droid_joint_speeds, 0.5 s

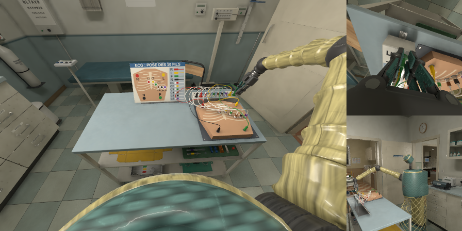R joints 125 43 6 63 -9 -67 -113, 819 -629 910, 3 38 -92, -100 8 0, 14. Torso joints 604. Base. Head -8 47. Camera 129 -12 1452, 68 -9 -73, -14 -99 0

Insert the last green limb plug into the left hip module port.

[-0.04, 0.01, 0.02, -0.02, 0.01, 0.01, -0.01, 1.00, 0.000, 0.000, 0.000, 0.000, 0.00, 0.00]
